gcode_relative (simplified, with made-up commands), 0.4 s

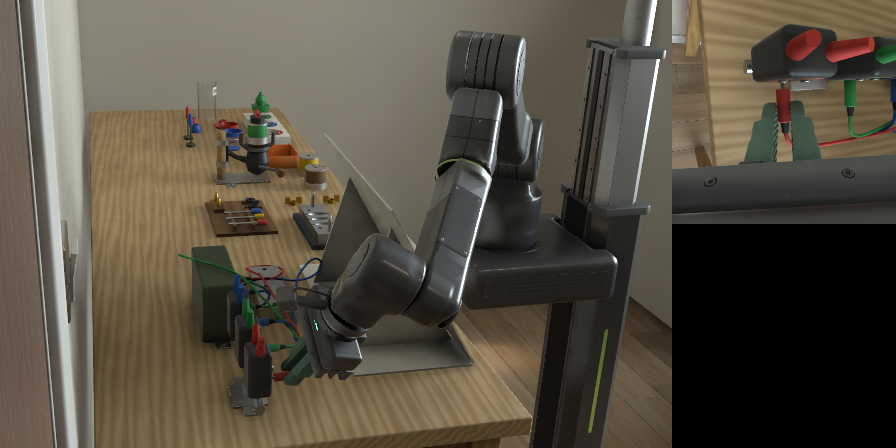R 558 444 86, 37 -46 -81, 4 -86 50, 11. Base. Camera 788 1459 692, -25 -90 -36, -97 25 4

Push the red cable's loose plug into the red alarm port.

G91 G1 X11.4 Y-0.7 Z0.7 A0.0 B0.0 C0.0 S0.0
M100 (base) -0.3 0.0 0.0
